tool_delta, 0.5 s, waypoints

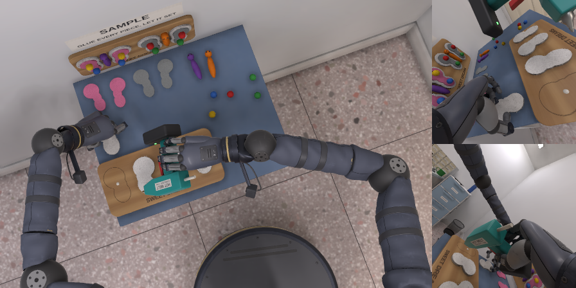R -112 1220 134, -72 70 5, -69 -69 -22, 22, tips 15 26 124, 22 64 125, 5 63 125, -12 62 122, -28 60 109. L -292 1368 213, 0 100 0, -85 0 -53, 29, tips 16 -16 107, 16 -78 108, 6 -43 74, -10 -40 66, -22 -39 59. Base. Camera 2164, 0 99 14, 100 0 0

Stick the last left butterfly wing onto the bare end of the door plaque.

R501501498499501499485t499534487i499485495m499492497r501495498l500498500 L500500516500500500493t501495500i501506500m500500500r500500500l500499499 B500500500
